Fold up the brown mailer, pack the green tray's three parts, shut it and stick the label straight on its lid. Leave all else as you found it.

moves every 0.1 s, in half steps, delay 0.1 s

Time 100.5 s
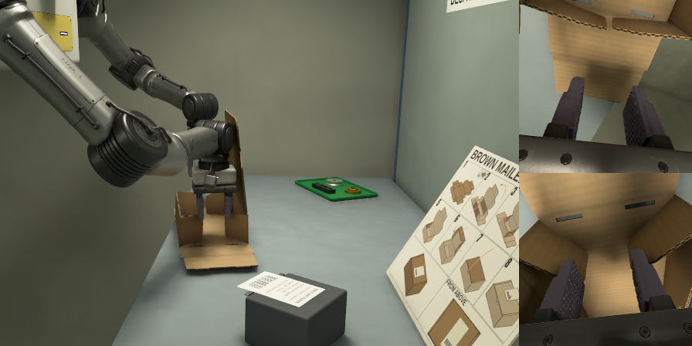C513 R475593549501600501402501481050e445540473 L460583610500600500402500480042e402515665

L489506509493486503460
L480508518488474504460
L475510522484466506500
L475510522483466507466
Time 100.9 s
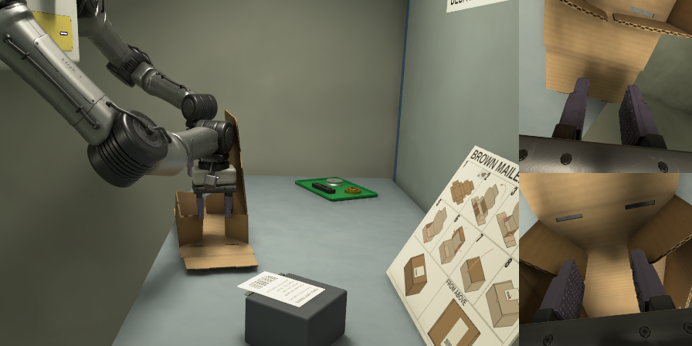C513 R475593549501600501402501481050e445540473 L458584613499600494405497469029e400513666

L475510522481466506500
L475508522482466505500
L473510521482466505500
L475510522483466507500
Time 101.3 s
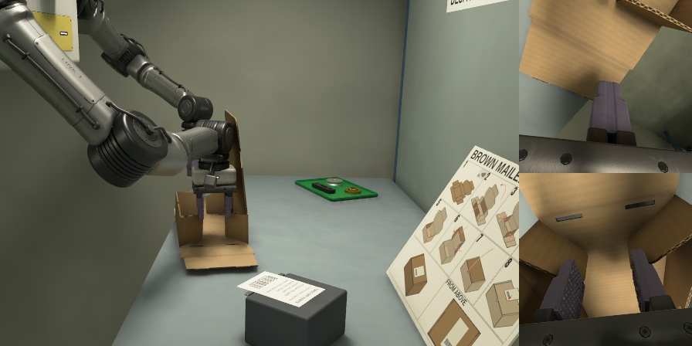C513 R475593549501600501402501481050e445540473 L454585617498598481416488447000e396506670

L475510522483466507500
L476510520482466505500
L475514519482466505500
L476514517481466506500
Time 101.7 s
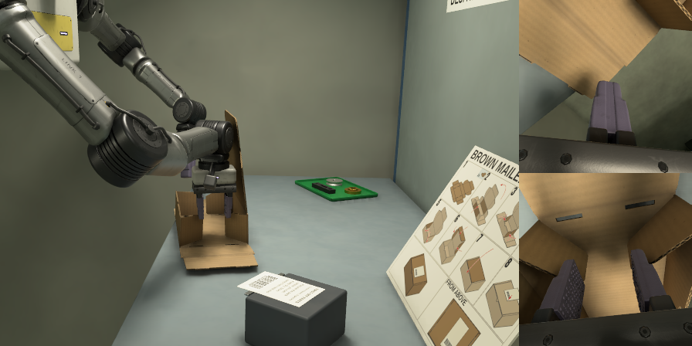C513 R475593550501600501402501481050e445540473 L449588622500595468432477430000e393498673

L477516516483466507500
L475518514484466506500
L475518514484466506500
L475518514482466505500
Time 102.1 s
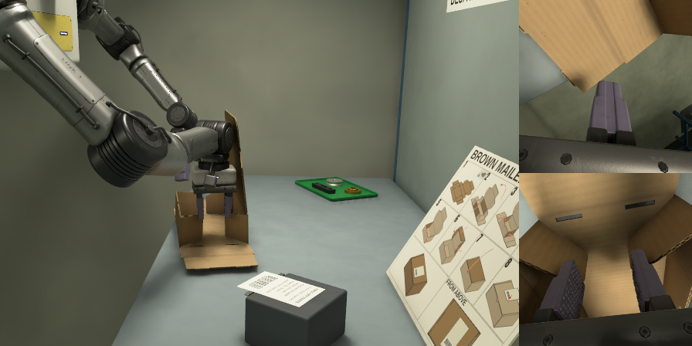C513 R475593550501600501402501481050e445540473 L445591625505590457452465420000e391493674

L477520516481466506500
L475520514481466506500
L476520513484468506500
L476518513484468506500
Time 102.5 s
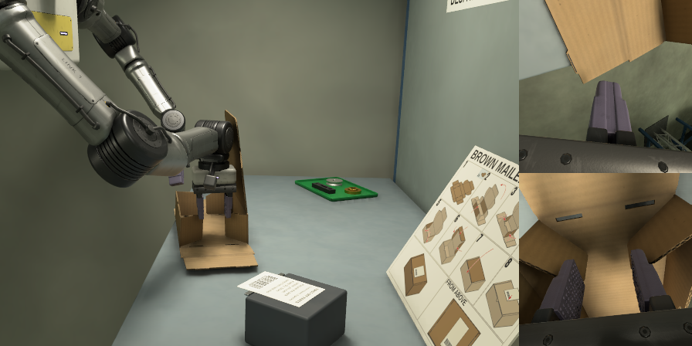C513 R475593550501600501402501481050e445540473 L441595628513584448474452416000e388492675

L478518514482466505500
L477520516481466506500
L475520514483466507500
L477518516484466506500
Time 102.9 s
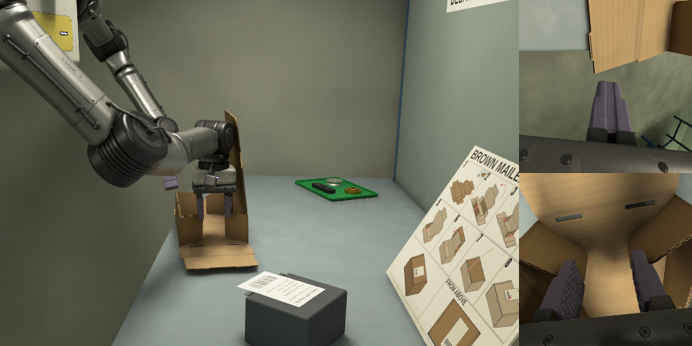C513 R475593550501600501402501481050e445540473 L437598632523578442496441419000e381495673

L477520516484466506500
L478522514482466505500
L480524511482466505500
L485528507482464505500
